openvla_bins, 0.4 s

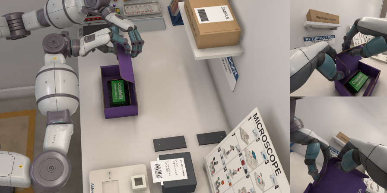R -82 -177 1281, 74 32 60, 66 -51 -54, 0, tips 21 50 152, 29 67 154, 5 68 154. L -73 -174 1357, 12 96 24, -90 0 44, 42, tips 21 -25 153, 30 -88 155, 6 -88 155. Base. Camera 1132, 0 -59 -81

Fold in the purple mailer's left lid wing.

128 128 128 128 128 128 0 128 128 128 128 128 128 128 128 128 132 135 128 119 109 117 66 126 124 128 128 133 128 128 132 128 128 128 128
